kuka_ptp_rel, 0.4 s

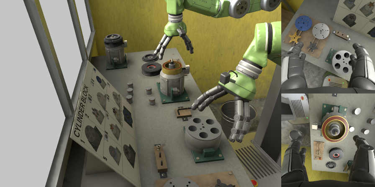R joints -4 -12 88 37 114 151 122, 507 -183 201, -2 -5 -100, 100 -4 -2, 126, tips 19 -75 146, 18 75 146, -18 90 139, -18 -74 147. L joints 10 -13 57 79 145 109 -122, 591 289 200, 54 9 -84, 21 -98 3, 126, tips 18 74 147, 18 -74 147, -18 -74 147, -18 74 147. Torso joints 771. Base. Camera 898 689 637, -19 -80 -57, -96 29 -8

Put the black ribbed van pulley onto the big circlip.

R: PTP_REL {A1 9.19, A2 -2.11, A3 -10.02, A4 9.85, A5 13.58, A6 -21.63, A7 -17.24}
R: SET_thumb({thumb_x 0.0, thumb_y 1.1, thumb_z -0.3})
R: SET_index({index_x 0.0, index_y -1.1, index_z 0.2})
R: SET_middle({middle_x 0.0, middle_y -5.6, middle_z 2.1})
L: PTP_REL {A1 0.04, A2 -0.27, A3 0.12, A4 0.29, A5 -0.01, A6 0.09, A7 -0.07}
SET_base({forward -0.5, left -0.2, turn_left -0.04})
